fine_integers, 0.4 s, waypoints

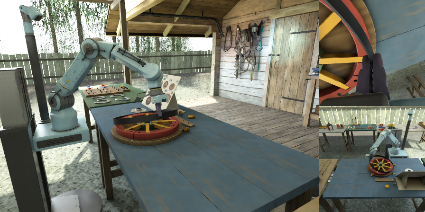R 479 -468 141, 1 -27 -96, -2 -96 27, 2. Base. Camera 94 -1268 413, 42 87 -25, 90 -44 -3
47879,-46763,14071,28714,-301,189,223,0,0,0

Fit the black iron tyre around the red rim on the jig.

47990,-47135,13204,28798,-285,240,0,0,-19,0
